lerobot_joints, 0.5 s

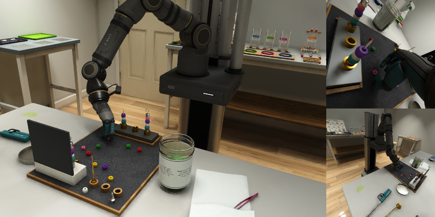R joints 33 53 6 91 -124 -43 57, 514 -110 768, 3 4 -100, 65 76 5, 11, tips 14 22 90, 14 56 92, 5 36 62. Torso joints 528. Base. Camera 1128 350 1201, -84 -37 -40, -42 90 4
{"j1.pos": 32.9, "j2.pos": 53.1, "j3.pos": 6.4, "j4.pos": 90.8, "j5.pos": -124.3, "j6.pos": -42.7, "j7.pos": 56.9, "grip.pos": 14, "thumb_x.pos": 14.1, "thumb_y.pos": 22.2, "thumb_z.pos": 90.2, "index_x.pos": 14.4, "index_y.pos": 56.0, "index_z.pos": 91.9, "middle_x.pos": 5.2, "middle_y.pos": 36.2, "middle_z.pos": 62.0, "t1.pos": 527.9, "forward.pos": 0.0, "left.pos": 0.0, "turn_left.pos": 0.0}

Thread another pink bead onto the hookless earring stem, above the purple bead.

{"j1.pos": 33.2, "j2.pos": 56.2, "j3.pos": 6.7, "j4.pos": 89.5, "j5.pos": -123.2, "j6.pos": -41.6, "j7.pos": 54.7, "grip.pos": 4, "thumb_x.pos": 15.0, "thumb_y.pos": 27.1, "thumb_z.pos": 90.2, "index_x.pos": 15.0, "index_y.pos": 49.7, "index_z.pos": 91.9, "middle_x.pos": 5.2, "middle_y.pos": 36.2, "middle_z.pos": 62.2, "t1.pos": 527.9, "forward.pos": -0.2, "left.pos": 0.1, "turn_left.pos": 0.0}
